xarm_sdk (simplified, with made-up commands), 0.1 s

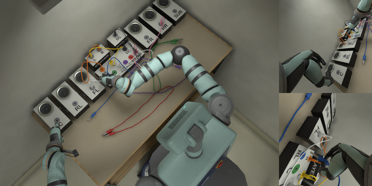R 648 -56 126, 59 -51 -62, 65 76 -1, 3, tips 16 27 90, 16 48 91, 6 38 53. L 557 315 231, 23 -12 -97, -84 47 -26, 12, tips 14 -22 90, 14 -57 91, 6 -37 62. Base. Camera 135 244 1421, 23 -25 -94, -73 -68 0
right.set_servo_cartesian([648.2, -55.7, 125.6, -179.1, 51.3, 140.0])
right.set_gripper_position(35)
right.move_thumb(15.9, 26.9, 89.9)
right.move_index(15.6, 47.7, 91.2)
right.move_middle(5.6, 37.9, 52.8)
left.set_servo_cartesian([556.8, 314.6, 231.3, -165.1, 0.2, -119.3])
left.set_gripper_position(130)
left.move_thumb(14.4, -21.9, 90.2)
left.move_index(14.3, -56.6, 91.3)
left.move_middle(5.5, -36.9, 61.8)
base.move(0.0, 0.0, 0.0)

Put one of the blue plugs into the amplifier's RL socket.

right.set_servo_cartesian([662.2, -66.7, 113.5, -179.2, 54.3, 141.0])
right.set_gripper_position(0)
right.move_thumb(16.9, 40.9, 82.9)
right.move_index(17.6, 35.7, 83.2)
right.move_middle(5.6, 37.9, 52.7)
left.set_servo_cartesian([556.5, 314.8, 231.4, -165.1, 0.1, -119.3])
left.move_thumb(14.4, -21.4, 90.1)
left.move_index(14.2, -56.4, 91.3)
left.move_middle(5.5, -36.5, 61.6)
base.move(0.0, 0.1, 0.0)
